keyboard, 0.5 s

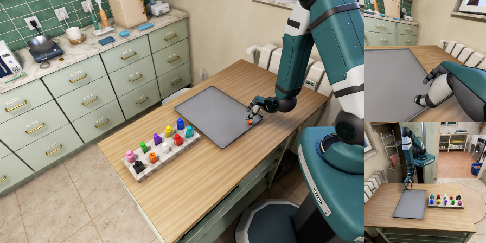R 246 717 721, -43 90 10, 23 1 97, 23, tips 15 21 125, 15 73 125, 7 44 74. Base. Camera 1550, -6 72 70, 100 9 0

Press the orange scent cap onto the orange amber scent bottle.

> d11 f23 s4 e1
